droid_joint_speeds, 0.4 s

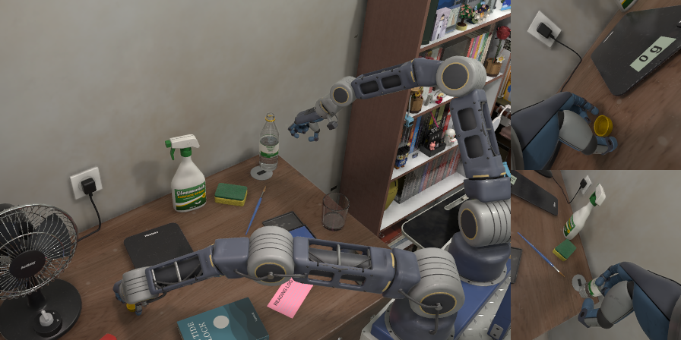R joints 35 38 43 95 -19 23 -15, 790 -128 209, 0 0 -100, 91 41 0, 17, tips 14 19 91, 14 60 91, 5 36 62, -8 34 55. L joints 41 74 2 46 41 42 -76, 799 534 14, 0 0 -100, -99 14 0, 31, tips 12 -9 104, 12 -70 105, 5 -37 62, -8 -34 55. Torso joints 457. Camera -73 1008 1263, 52 -56 -64, -72 -69 2

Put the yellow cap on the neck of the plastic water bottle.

[0.00, 0.00, 0.00, 0.00, 0.00, 0.00, 0.00, 0.79, 0.000, 0.000, 0.000, 0.000, 0.000, 0.000, 0.000, 0.000, 0.000, 0.000, 0.000, 0.000, 0.00, 0.00, 0.00, 0.00, 0.00, 0.00, 0.00, 0.75, 0.000, -0.012, 0.000, 0.000, 0.016, 0.000, 0.000, 0.000, 0.000, 0.000, 0.000, 0.000, 0.000]
